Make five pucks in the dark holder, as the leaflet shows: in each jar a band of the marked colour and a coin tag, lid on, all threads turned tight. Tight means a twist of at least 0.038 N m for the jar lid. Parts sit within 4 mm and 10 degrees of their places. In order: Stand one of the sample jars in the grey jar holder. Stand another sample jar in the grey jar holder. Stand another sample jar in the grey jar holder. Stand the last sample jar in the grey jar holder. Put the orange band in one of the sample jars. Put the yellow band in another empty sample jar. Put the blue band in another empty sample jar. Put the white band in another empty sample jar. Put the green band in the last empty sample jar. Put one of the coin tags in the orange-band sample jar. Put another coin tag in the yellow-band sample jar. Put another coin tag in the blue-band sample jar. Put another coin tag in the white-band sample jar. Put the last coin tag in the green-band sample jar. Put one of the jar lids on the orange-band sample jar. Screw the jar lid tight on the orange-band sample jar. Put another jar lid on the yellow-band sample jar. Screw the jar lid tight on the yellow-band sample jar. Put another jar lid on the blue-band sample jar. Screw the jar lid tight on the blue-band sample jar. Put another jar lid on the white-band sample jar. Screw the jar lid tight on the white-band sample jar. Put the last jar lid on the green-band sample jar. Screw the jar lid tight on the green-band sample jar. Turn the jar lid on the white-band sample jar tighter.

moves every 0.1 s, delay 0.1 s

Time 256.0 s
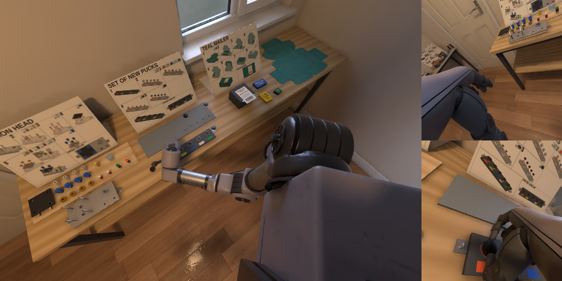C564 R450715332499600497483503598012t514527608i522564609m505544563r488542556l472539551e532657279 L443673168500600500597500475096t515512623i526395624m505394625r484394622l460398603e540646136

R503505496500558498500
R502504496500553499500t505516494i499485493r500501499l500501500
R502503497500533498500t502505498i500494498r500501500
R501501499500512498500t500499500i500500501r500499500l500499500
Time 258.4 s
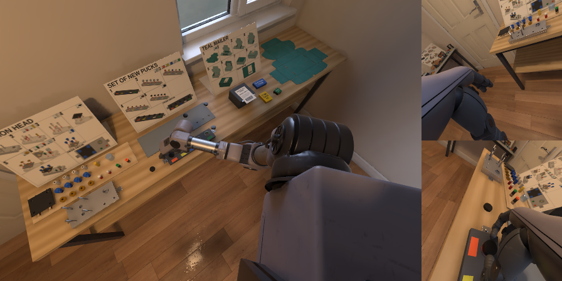C564 R448715332503600502407503462018t515523608i523569609m505543574r489540566l473538559e541654306 L443673168500600500597500475096t515512623i526395624m505394625r484394622l460398603e540646136

R498500498499443500500
R499501498499442500500
R500500498499441499500
R500499498499446499500t500501500i500499500
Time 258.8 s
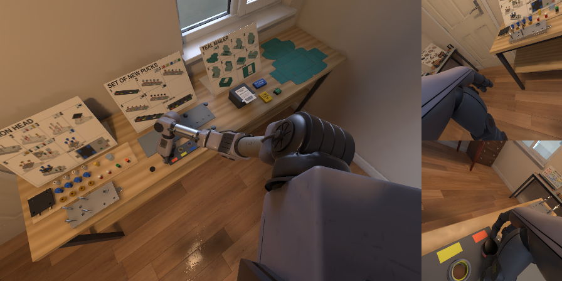C564 R448715332500600503469503405018t515523608i523569609m505543574r489540566l473538559e521647314 L443673168500600500597500475096t515512623i526395624m505394625r484394622l460398603e540646136

R499498497498466499500t500505500i500496500
R500498498499488499500i500496500
Ri500496500
Rt500497500
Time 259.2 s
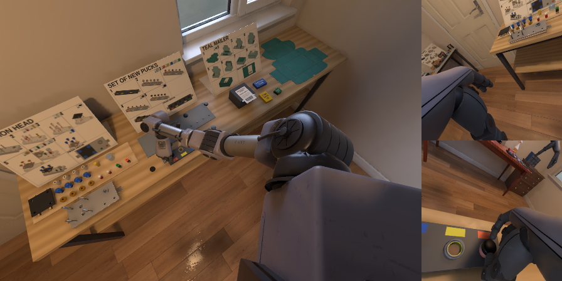C564 R448715332499600502509502400012t515527608i523566609m505543574r489540566l473538559e505641312 L443673168500600500597500475096t515512623i526395624m505394625r484394622l460398603e540646136

R500501499500500499500t501504498i500494497m500500499r500500499l500500499
Rt502513495i499488494m500500497r500500497l500500498
R500500500t501512496i499491496l500500497
R500500500500504500500t502514495i499488495m500500497r500500497
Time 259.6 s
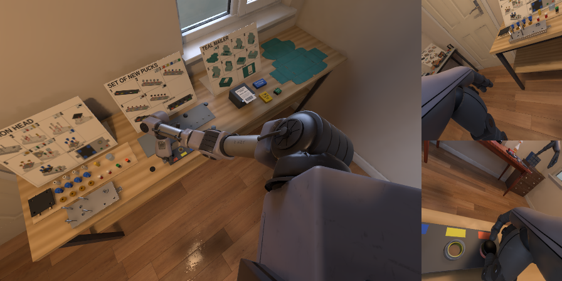C564 R448715331500600502509502400012t515527608i522564609m505544572r489540564l473538558e504641312 L443673168500600500597500475096t515512623i526395624m505394625r484394622l460398603e540646136

R501502500500524500500t503515494i499487494m500500497r500500497l500500498
R502504501500545500500t504515494i499486493m500500497l500500498
R503505501500555500500t504516494i499485493m500500497r500501497l500501498
R503505501500558501500
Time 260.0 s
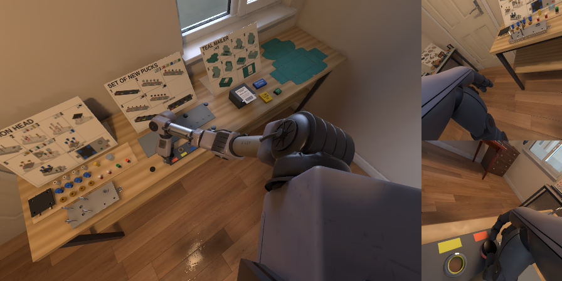C564 R448715332502600503464503407011t514527608i522564609m505544568r489540560l473538555e515645314 L443673168500600500597500475096t515512623i526395624m505394625r484394622l460398603e540646135

R504506500500557501500t504517493i499484492m500500497r500501498l500501498
R504506500500557501500
R504507499500557501500t505519492i499483491m500501498r500501499l500501498
R505507499500556501500
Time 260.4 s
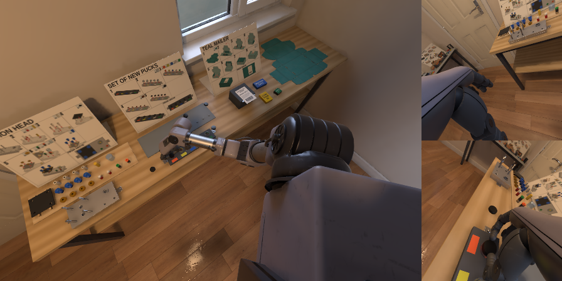C563 R448710335503600501406503467011t514527608i522564609m505544565r488542558l473539553e539647311 L443668171500600500597500475096t515512623i526395624m505394625r484394622l460398603e540641138

R505507499500558500500
R505508498500558500500t504520492i498481490m500500499r500501499
R505507498501557500500
R505507497501557499500
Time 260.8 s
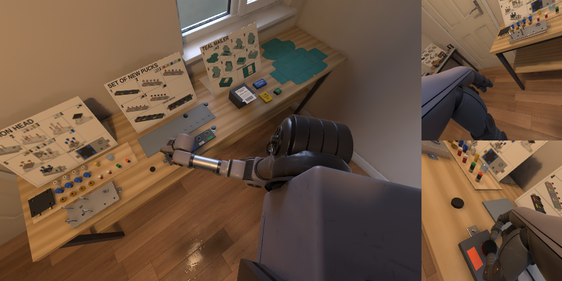C564 R449715333501600498414502551012t513527608i522564609m505545564r488543557l472539552e544657291 L443673168500600500597500475096t515512623i526395624m505394625r484394622l460398603e540646136

R505507497501557498500
R505507497501557498500
R504507496501558499500
R504507496500558499500
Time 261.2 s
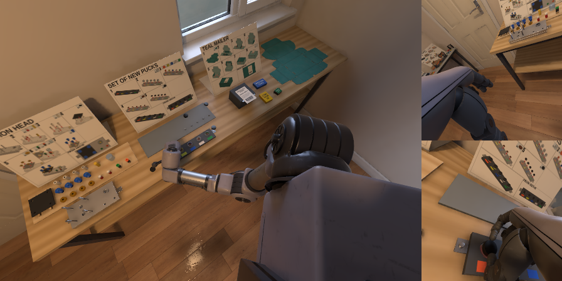C564 R450716332499600497483503598011t512527608i522564609m505544563r488543557l472539552e532657278 L443673168500600500597500475096t515512623i526395624m505394625r484394622l460398603e540646136

R504507496500558499500
R504507496500553498500
R504506496499533498500
R504506497499512498500
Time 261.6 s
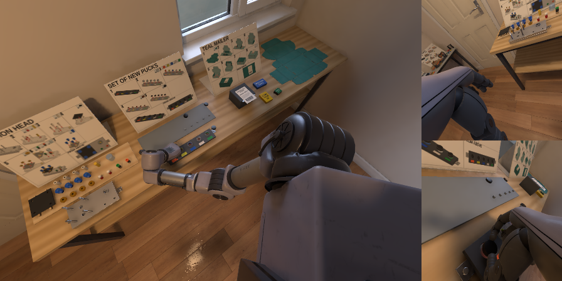C563 R450710334497600499559503581011t512528608i522564609m505544563r488543557l472539552e512647282 L443668171500600500597500475096t515512623i526395624m505394625r484394622l460398603e540641138

hold
Rt506521491m500501499r500500499l500501499
R503506498
R502504498
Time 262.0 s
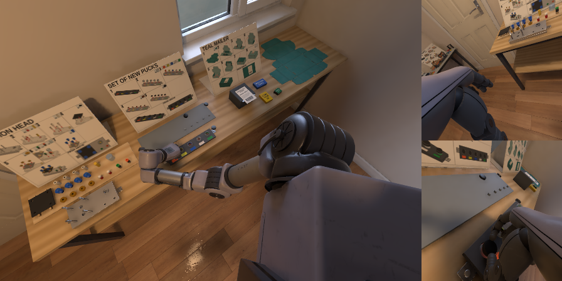C564 R450716332498600499563502578012t512527608i522564609m505545563r488543556l472540551e509650281 L443673168500600500597500475096t515512623i526395624m505394625r484394622l460398603e540646136

R501501499t505516494i499485493
R500501499t502505499i500494498
R500501500t499500500i500500499
R500500500t499499500i500501500
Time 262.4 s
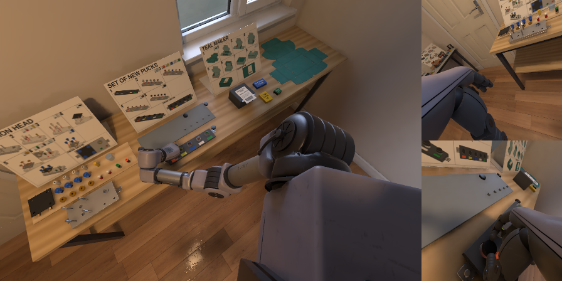C564 R450715332499600498563502578012t513527608i522564609m505545562r488543556l472540551e508650281 L443673168500600500597500475096t515512623i526395624m505394625r484394622l460398603e540646136

hold
Rt500498500i500502500
Rt500496500i500504500
hold
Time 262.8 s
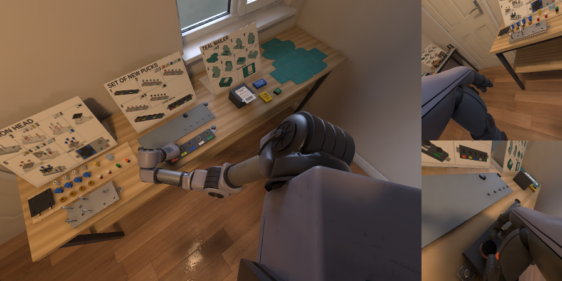C564 R450715332499600498563502578015t512525608i523566609m505545562r488543556l472540551e508650281 L443673168500600500597500475096t515512623i526395624m505394625r484394622l460398603e540646136

R499499500t501498500i500503500m500499504r500498504l500498503
R499496500t502500500m500499506r500497506l500499504
R500493502500498500500t502500500m500500506r500497507l500499504
R503493512500490500500t502500500m500500506r500499506l500499505
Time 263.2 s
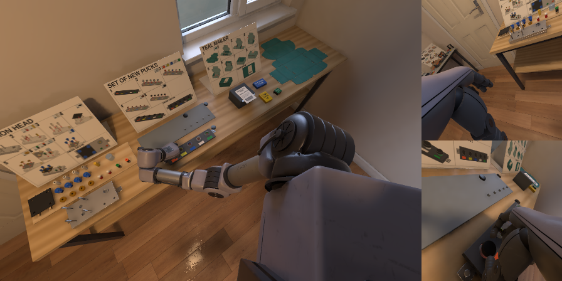C564 R449714332499600498562502578019t514523608i523570609m505544567r489540561l473539554e508650281 L443673168500600500597500475096t515512623i526395624m505394625r484394622l460398603e540646136

R506494525501480500500m500499505
R509496538501469500500m500499504l500499503
R510498547501461501500r500500501
R510499551501458501500l500500501
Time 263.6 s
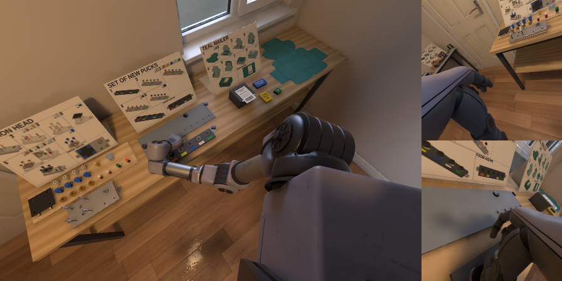C564 R452712344499600498530502595019t515523608i523570609m505543573r489540565l473538559e517653286 L443673168500600500597500475096t515512623i526395624m505394625r484394622l460398603e540646136

R511499552501457501500m500500501
R511499552501456501500
R510500552501457501500
R510500551500458501500
